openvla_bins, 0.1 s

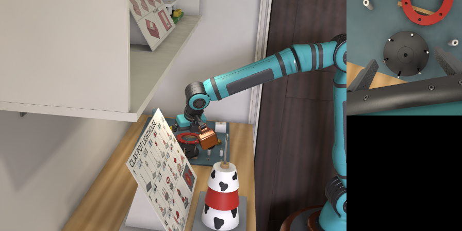R 53 95 1710, -16 75 64, 92 -12 38, 110. Camera 1557, 3 -93 -37

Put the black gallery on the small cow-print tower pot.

128 133 130 128 128 128 254
